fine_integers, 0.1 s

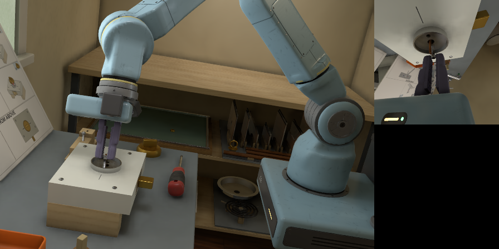R 529 332 114, -1 38 -92, -100 0 1, 8. Camera 413 990 411, -1 -95 -33, -99 -4 16
52906,33193,11372,-20124,20109,4149,772

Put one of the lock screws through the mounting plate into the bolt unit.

52909,33201,10360,-20125,20103,4134,0
